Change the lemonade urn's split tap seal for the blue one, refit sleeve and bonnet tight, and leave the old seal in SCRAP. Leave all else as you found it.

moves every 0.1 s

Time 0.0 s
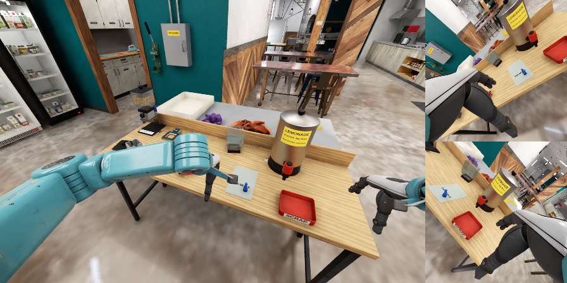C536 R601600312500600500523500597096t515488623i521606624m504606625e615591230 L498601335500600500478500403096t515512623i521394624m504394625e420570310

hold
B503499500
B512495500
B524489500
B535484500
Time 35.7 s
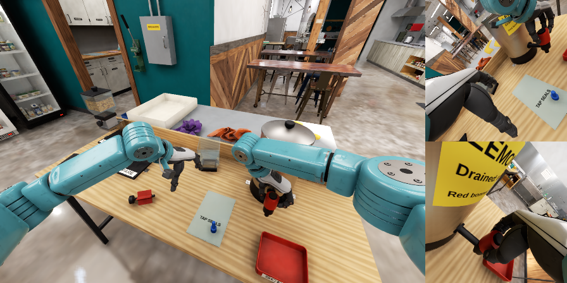C536 R548618331500600500592500461039t515518624i524571626m507572625e568554288 L477602342500600500439500421096t515512623i524395624m506394625e399577295

R499500500500492500500t500503500i500497499m500501500
R499500500501472500500t501511499i499492499m500498499e516489498
R500500500501453500500t501516497i499490499m500494498
R500499500500443501500t501516497i499488498m500492498
R500499500500442500500t501517496m499492497e536480490
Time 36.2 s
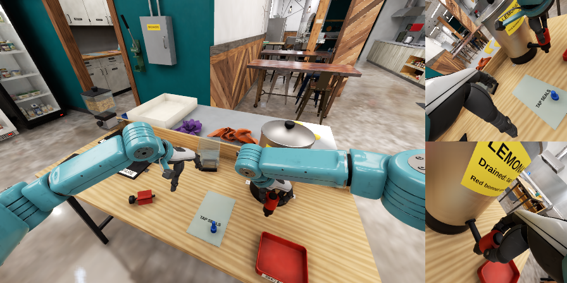C536 R548618331500600500598500518036t515520624i524571626m507571625e579548286 L478603342500600500439500421096t515512623i524395624m506394625e399577295

R499500500500442500500t501519496i498487497m499491497
R499500500500443500500i498488497e539482483
R499499499499443501500m500492498
R499500499499442501500e541488475
R499500499500442501500
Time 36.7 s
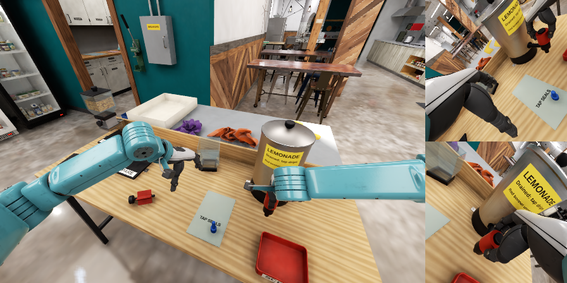C536 R548618331500600500534500594035t515520624i524571626m506571625e599540276 L477602342500600500439500421096t515512623i524395624m506394625e399577295

R499500498500444500500e530488476
R499500498500449500500
R499501497499453501500e504479493
R499501498499462501500
R499500498499473501500
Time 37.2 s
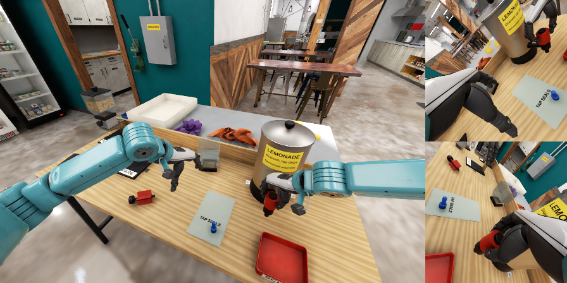C536 R548618331500600500449500586035t514521624i524571626m506572625e606531269 L477603342500600500439500421096t515512623i524395624m506394625e399577295

R500500499500480500500e493489504
R500500500500483500500t504517496i498486497m500490497
R499500500499483500500
R499500500499482500500e516537493
R499500499499478500500
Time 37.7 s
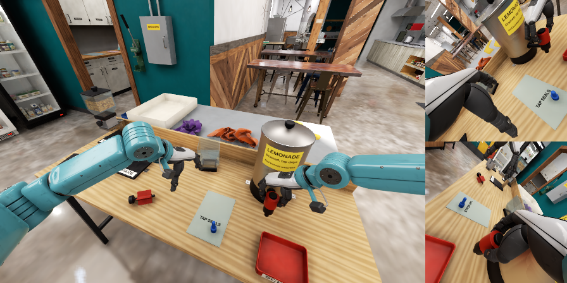C536 R548618331500600501425500566035t514520624i524570626m506571625e608536268 L477602342500600500439500421096t515512623i524395624m506394625e399577295

R500500499499469500500e505548497
R500500499499461500500e494549504
R500500499500468501500
R500500499500484501500
hold
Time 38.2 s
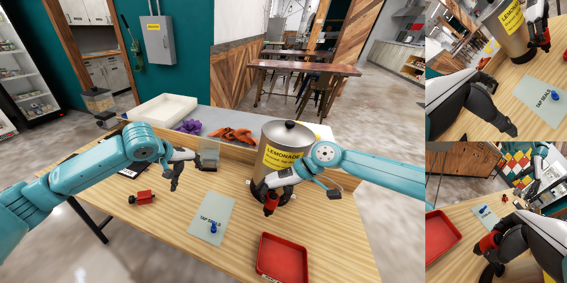C536 R548618331499600500402499519035t515520624i524570626m506571625e607554269 L477602342500600500439500421096t515512623i524395624m506394625e399577295

hold
hold
Rt502513497i499492498m500495498
R500500499500502500500t501504500i500498500m500498500
R500500499500506500500t500499500i500501500m500501500
R500500499500511499500t500499500i500501500m500501500
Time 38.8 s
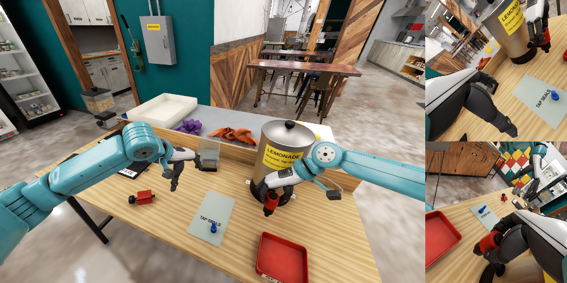C536 R547618331499600500403499524038t514518624i524571626m506572626e607554269 L477602342500600500439500421096t515512623i524395624m506394625e399577295

R500500500500521499500t501498500i500502500m500502500
R501500500500530499500t501498500i500503500m500502500e510478493
R501500500500534500500t500496500i500505500m500504500
R501500500500533501500t500498500
R499500499500531501500e502486498
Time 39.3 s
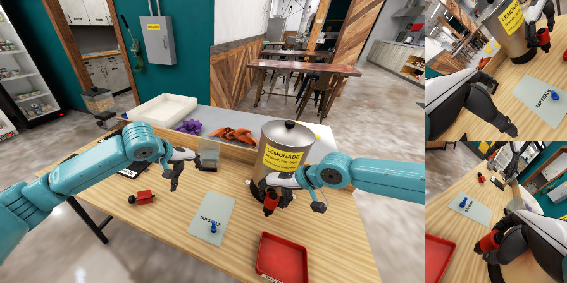C536 R548618331500600500428500570046t515515624i524576626m506577626e611543266 L477602342500600500439500421096t515512623i524395624m506394625e399577295

R498500499499530501500t500501500i500502500e504504496
R499500500499532500500e505521495
R500500501500541500500i500500499e500532498
R501499502501552500500
R500498502501557500500
